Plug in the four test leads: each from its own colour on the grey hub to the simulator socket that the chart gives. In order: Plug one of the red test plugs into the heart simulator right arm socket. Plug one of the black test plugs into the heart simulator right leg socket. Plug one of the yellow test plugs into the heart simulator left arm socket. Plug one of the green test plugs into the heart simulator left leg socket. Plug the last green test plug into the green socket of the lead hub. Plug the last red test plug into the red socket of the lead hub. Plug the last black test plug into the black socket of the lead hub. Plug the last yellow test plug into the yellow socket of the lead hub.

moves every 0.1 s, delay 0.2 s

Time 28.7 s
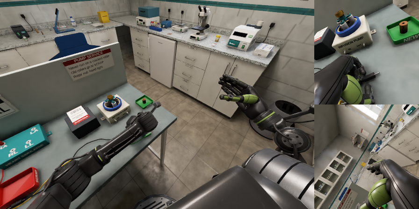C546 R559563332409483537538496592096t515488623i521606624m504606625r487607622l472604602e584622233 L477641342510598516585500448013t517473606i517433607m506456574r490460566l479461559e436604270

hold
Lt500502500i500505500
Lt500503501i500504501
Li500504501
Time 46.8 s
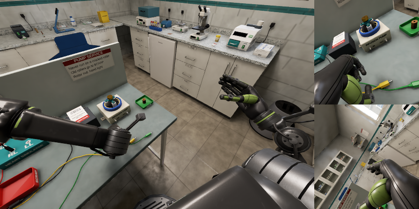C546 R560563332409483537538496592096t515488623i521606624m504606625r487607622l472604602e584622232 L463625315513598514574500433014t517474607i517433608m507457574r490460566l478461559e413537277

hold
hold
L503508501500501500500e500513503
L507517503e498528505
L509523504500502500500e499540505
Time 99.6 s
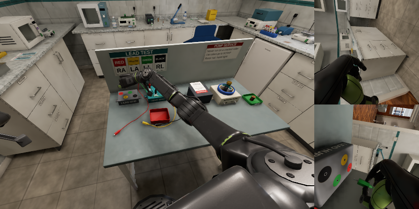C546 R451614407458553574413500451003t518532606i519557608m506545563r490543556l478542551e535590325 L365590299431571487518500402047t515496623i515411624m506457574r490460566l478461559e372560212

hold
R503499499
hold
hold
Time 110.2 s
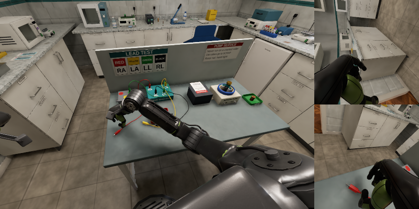C546 R453626337489598485420500560015t517526607i517568608m507544574r490540566l479540559e541614308 L365590300431571487518500402047t515496623i515411624m506457574r490460566l478461559e372560213

R499524496501503501500
R500521496
R500516497500501500500
R501511499500501500500
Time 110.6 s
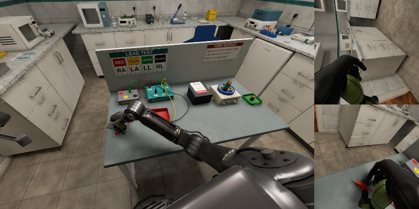C546 R453639335488598486423500563015t517526607i517568608m507544574r490540566l479540559e543618303 L365590299431571487518500402047t515496623i515411624m506457574r490460566l478461559e372560213

R501505499
hold
Rt501504500i501495500
hold
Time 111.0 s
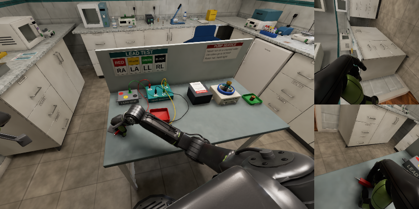C546 R452642335488598486423500564014t517526606i517568608m507544574r490540566l479540559e544620301 L365590300431571487518500402047t515496623i515411624m506457574r490460566l478461559e372560213

Ri501495500
Rt500502501i500495500
Rt500502501i500495500
Rt500502501i500495500
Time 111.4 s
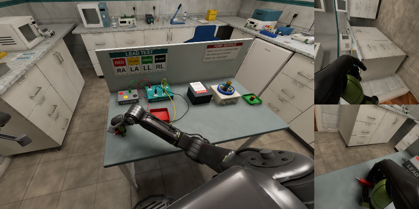C546 R452642335488598486423500564008t518530606i518563608m507544574r490540566l479540559e544620301 L365590300431571487518500402047t515496623i515411624m506457574r490460566l478461559e372560213

Rt500503500i501495500
Rt500501500i500499500
Rt501504498i501496497m500500499r500501499l500500499
Rt501508496i502493495m500500497r500500497l500500497
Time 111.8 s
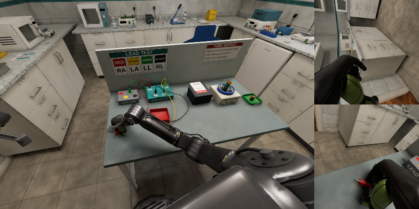C546 R452642335488598486423500564004t518531606i518558608m507544574r490540566l479540559e544620301 L365590300431571487518500402047t515496623i515411624m506457574r490460566l478461559e372560213

Rt501510495i502490494
Rm500500497r500500497l501501497
Rt500510496i501489495m500500497r500500497l501501498
Rm500500497r500500497l501501498
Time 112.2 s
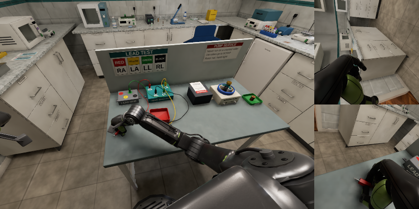C546 R452643335488598486423500564002t518534605i519557607m507544571r490540563l478540557e544620301 L365590300431571487518500402047t515496623i515411624m506457574r490460566l478461559e372560213

Rm500500497r500500497l500500498
R502500500
R502492500t501508496i502491496m500500497r500501497l500500498
R502483502501500499500t501507496m500500497l500501498
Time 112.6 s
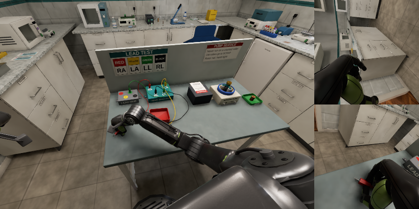C546 R452643335488598486423500564001t518534606i519557607m507544568r491540559l479541554e544620301 L365590300431571487518500402047t515496623i515411624m506457574r490460566l478461559e372560213

R500472504504499498500t500506497i501493498m500500497
R499464506507497497500t500503498i500496499m500500497r499501499l500501499
R499457510510496495500t500502499i500497499m500501498e493473530
R499453515512495494500t500502498m500501500r499502500e491466535
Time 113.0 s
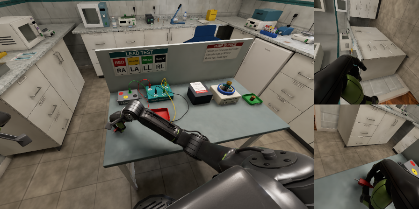C546 R452634336490599489423499563002t518534606i519557608m507544564r491541557l479541552e542618303 L365590300431571487518500402047t515496623i515411624m506457574r490460566l478461559e372560213

R498456524515494492500e486466530
R495464531518494491500e484469523
R494473537520493490500m500500501l500499501
R494483541520493490500
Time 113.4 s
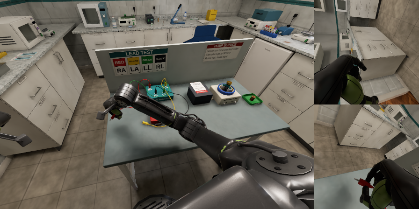C546 R451616345501600509417495556003t518533607i519558608m507545564r490543557l478542551e538606315 L365590299431571487518500402047t515496623i515411624m506457574r490460566l478461559e372560213

R493489545520493490500t501503498i501495498
R493493546520493491500t501504497i501494497m500500499l501501499
R494497547520493491500t500505497r500500499
R494500548520493491500i501493497
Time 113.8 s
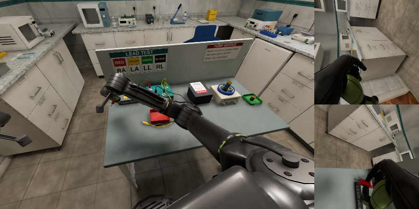C546 R448609365513591538411494546003t518533607i519558608m507545564r490543557l478541552e533594322 L365590299431571487518500402047t515496623i515411624m506457574r490460566l478461559e372560213

R494503548520492491500t500507496
R495505548520492491500i501493497
R497508547519493491500
R499511543517494492500
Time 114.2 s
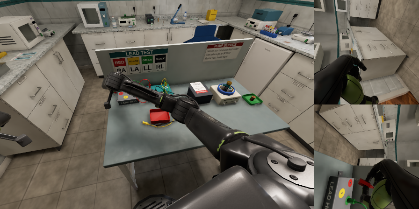C546 R445609387520574564406496534002t518533606i519557608m507545563r490543556l478542551e529587325 L365590299431571487518500402047t515496623i515411624m506457574r490460566l478461559e372560212

R502513534514495494500
R503512523510496496500
R503507511
Rt501505497i501494498m500500499
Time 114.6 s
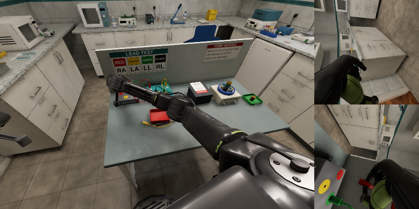C546 R445613405522555581403500526002t518534606i518557608m507545563r490543556l478542551e524585324 L365590299431571487518500402047t515496623i515411624m506457574r490460566l478461559e372560212

R501500499t500503498i500496499
Rt500502498i500497499m500500501
Rr500500501l500499501
Ri501496498
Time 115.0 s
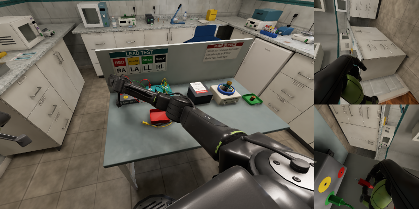C546 R445614407521553582403500525003t518533606i518558608m507545562r490543556l478542551e523585324 L365590299431571487518500402047t515496623i515411624m506457574r490460566l478461559e372560212

Rm500499501
R501504499
R499514500
R498519501500500499500
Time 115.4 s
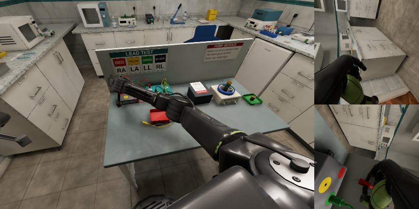C546 R445614407521553582403500525002t518534606i519558608m507544564r490543557l478541552e523585324 L365590299431571487518500402047t515496623i515411624m506457574r490460566l478461559e372560212

R500516500
R501512499
R502509499
R502504499
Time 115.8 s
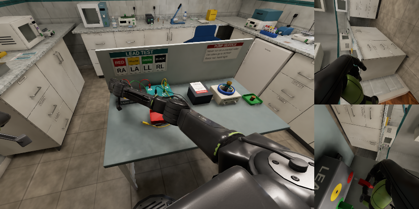C546 R445622408522553582403501525002t518534606i519558608m507544565r490543557l478541552e521586322 L365590299431571487518500402047t515496623i515411624m506457574r490460566l478461559e372560212

R502501498
R501499496
R501499494
R500499493
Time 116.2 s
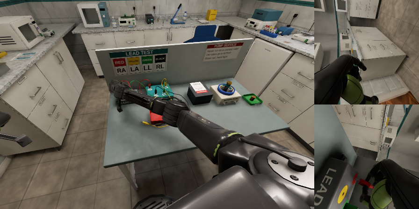C546 R444624407522553582403501525002t518534606i519558608m507544565r490543557l478541552e520588321 L365590299431571487518500402047t515496623i515411624m506457574r490460566l478461559e372560212

R500499493
R500500494
R501501497
R502501499
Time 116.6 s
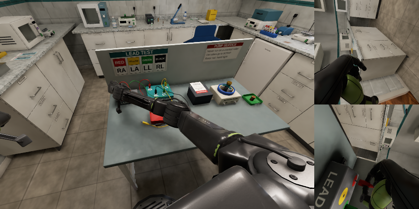C546 R444624405522553582403501525002t518534606i519558608m507544565r490543557l478541552e521589321 L365590299431571487518500402047t515496623i515411624m506457574r490460566l478461559e372560212

hold
Rt501503498i501495497m500501499
Rt501504498i501494497r500500499l500501499
Rt501505497i501493497
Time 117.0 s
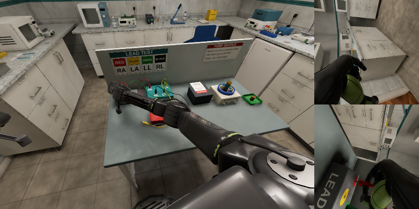C546 R444624405522553582403501525002t517534606i519558608m507544565r490543557l478541552e521589321 L365590299431571487518500402047t515496623i515411624m506457574r490460566l478461559e372560212

R502500499t501509495i501490495
R502501500t502512493i503487493
R502502500
R503503500t502513493i503486493m500500499
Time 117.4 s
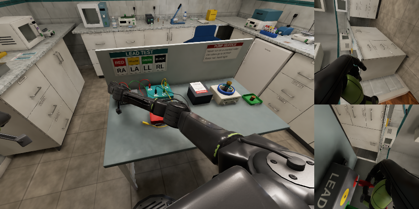C546 R444624404522553582403501525002t517534606i518557608m507545564r490543557l478542551e521589321 L365590299431571487518500402047t515496623i515411624m506457574r490460566l478461559e372560212

R503504500r500501499
R503505500
R502504500
hold
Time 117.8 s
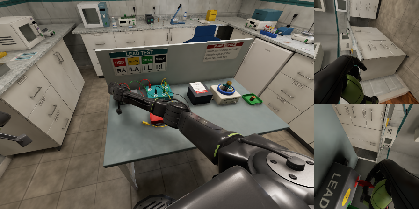C546 R444625405522553582403501525002t517534606i518557608m507545563r490543556l478542551e521589321 L365590299431571487518500402047t515496623i515411624m506457574r490460566l478461559e372560213

hold
Rt503516490i504484490
R503503500t504524484i505477483
Rt504525483i506476482
Rt504526482
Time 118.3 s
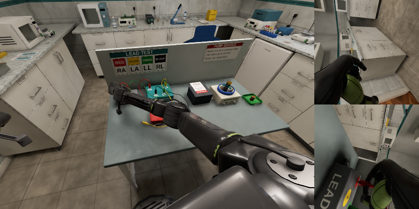C546 R444626405522553582403501525002t517534606i518557608m507545563r490543556l478542551e521590321 L365590300431571487518500402047t515496623i515411624m506457574r490460566l478461559e372560213

R503504500500500500500i506475481
hold
R503506499
R504508499
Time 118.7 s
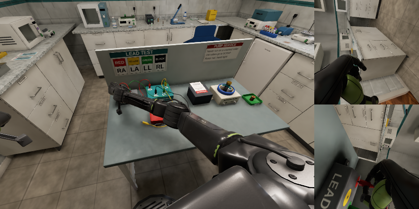C546 R444626405521553582403501525001t517535606i518557608m507545563r490543556l478542551e521590321 L365590300431571487518500402047t515496623i515411624m506457574r490460566l478461559e372560213

R504510500
R504512500
R505514500
R505515499
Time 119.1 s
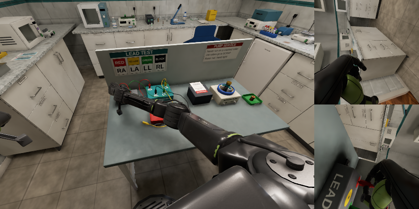C546 R444626405521552583403500524001t516535606i518557608m507545563r490543556l478542551e521590321 L365590300431571487518500402047t515496623i515411624m506457574r490460566l478461559e372560213

hold
hold
R504507499
R503503499
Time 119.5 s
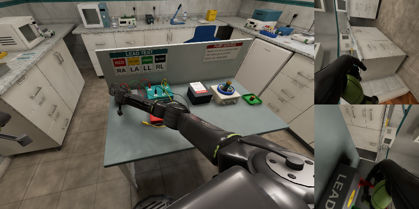C546 R444628405521552583403500524001t516535606i518557609m507545563r490543556l478542551e520591321 L365590300431571487518500402047t515496623i515411624m506457574r490460566l478461559e372560213

R502499499
R502496499e501496503
R502496499
R502496499t504524483i506476481
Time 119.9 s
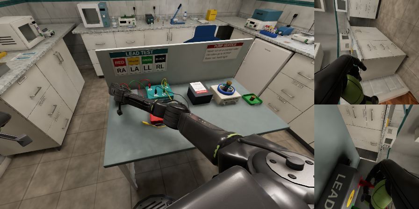C546 R444627405521553582403501525001t516535606i518557609m507545563r490543556l478542551e521590320 L365590300431571487518499402047t515496623i515411624m506457574r490460566l478461559e372560213

Rt503521486i505478484
Rt503522485
Rt502518489i504481488
Rt500507497i501493497
Rt500499500i500501500
Rt500497500i500503500
Rt500495499i499505499
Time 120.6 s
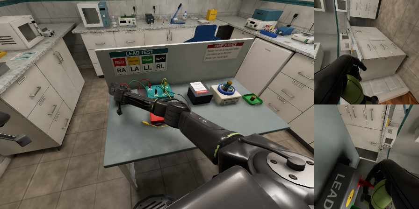C546 R444627404522553582403501525001t517535606i518557609m507545563r490543556l478542551e522589321 L365590299431571487518500402047t515496623i515411624m506457574r490460566l478461559e372560212

Rt500489501i499510498m500499505r500498503l501498503
Rt500494501m500499506r500499503l500499503
Rt500498500i499505500m500500506r500498506l500499504
Ri500500501m500500506r500499503
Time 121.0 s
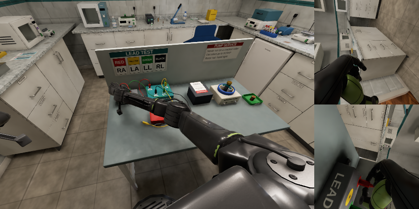C546 R444626405522553582403501525011t517528606i518564608m507545564r490543557l478541552e522589321 L365590299431571487518500402047t515496623i515411624m506457574r490460566l478461559e372560212

Ri500499500m499500505
Rr500500502l501498503
Rm500500502
R501498498r500500502l501499503
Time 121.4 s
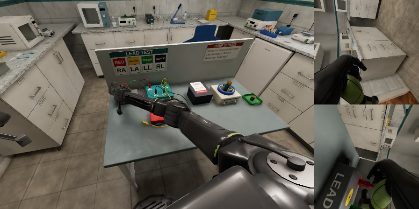C546 R444626405522553582403501525015t517526607i517568608m506544572r490541561l478540555e522589321 L365590299431571487518500402047t515496623i515411624m506457574r490460566l478461559e372560212

R501493493500500501500r500500502
R501488486499501501500r500500502
R503482478498505503500
R506478472497509506500r500499501
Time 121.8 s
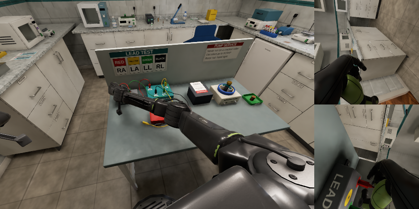C546 R444625403521553582403501525014t517526606i517568607m506544574r490541564l479539559e523589321 L365590299431571487518500402047t515496623i515411624m506457574r490460566l478461559e372560212

R512478469495513510500
R517480468493517513500
R523483470491520515500
R525486472491522516500
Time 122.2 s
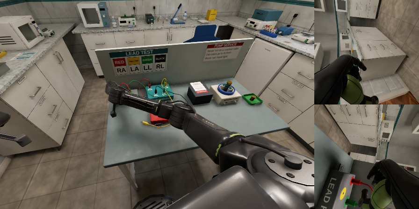C546 R446617392526559577407494536014t517526606i517568607m506544574r490540566l479539559e527593321 L365590299431571487518500402047t515496623i515411624m506457574r490460566l478461559e372560212

R527489474490523516500e503511493
R527492475490523516500e502510493
R528494476490523516500
R528497475490523516500
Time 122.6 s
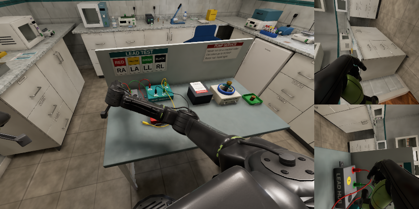C546 R456612379531575559425481564014t517526606i517568607m506544574r490540566l479539559e531599319 L365590299431571487518500402047t515496623i515411624m506457574r490460566l478461559e372560212

R528499475491523516500
R528502475490523516500
R529504475490523516500
R529507475490523515500
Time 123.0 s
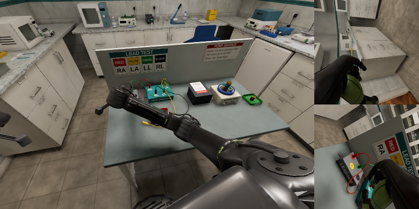C546 R467611368527588538456476587014t517526606i517568607m506544574r490540566l479539559e533605314 L365590299431571487518500402047t515496623i515411624m506457574r490460566l478461559e372560212

R529510475490523516500
R528513475490522516500
R527516476491521515500e497526464
R525519478491520514500e490528454
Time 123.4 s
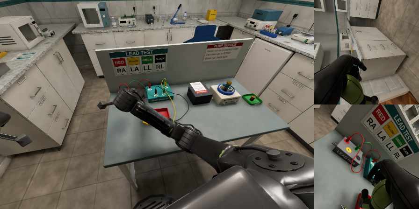C546 R479615356514598518493483598014t517526606i517568607m506544574r490540566l479539559e535614306 L365590299431571487518500402047t515496623i515411624m506457574r490460566l478461559e372560213

R520520482493516511500e494521461
R515517488495512507500
R508510494
R503503498499502501500
